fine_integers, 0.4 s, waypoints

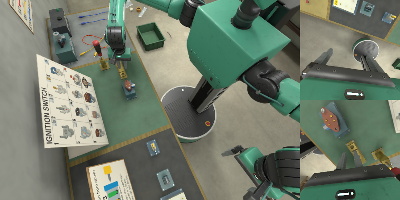R 487 -252 97, 0 1 -100, 87 -49 0, 24. L 372 422 255, 0 0 -100, 0 -100 0, 110. Base. Camera 631 279 765, -24 -37 -90, -87 49 3
48738,-25236,9667,-27083,-15808,-13,2358,37182,42219,25509,31396,12,-34,11000,0,0,0

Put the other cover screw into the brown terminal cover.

46988,-34509,5621,-28087,-13944,1,2358,37155,42159,25499,31408,13,-22,11000,-4,-19,-2
